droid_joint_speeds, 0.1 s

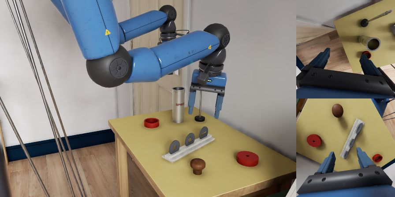R joints -4 8 95 8 -104 -41, 484 -161 139, -1 13 -99, -73 68 10, 67. L joints -2 26 82 0 -103 145, 599 198 200, 7 -1 -100, -60 -80 -4, 94. Torso joints 830. Camera -35 -749 421, 46 84 -30, 87 -49 -2

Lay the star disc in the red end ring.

[-0.06, -0.04, -0.20, 0.06, 0.19, -1.97, 0.29, 0.00, 0.00, 0.00, 0.00, 0.00, 0.00, 0.00, 0.000]
